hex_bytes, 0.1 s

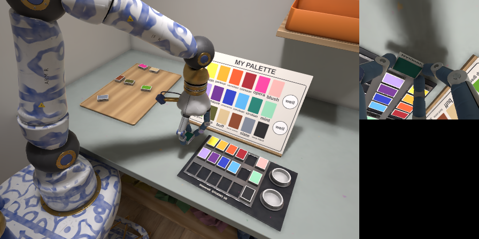R 52 486 527, 0 100 1, 52 -1 86, 32, tips 0 -46 146, 11 7 147, -12 7 148. Base. Camera 540, 2 64 77, 100 -4 0

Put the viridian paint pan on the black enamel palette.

6CC7F1801800800800E14800800800800800800800800800800800800
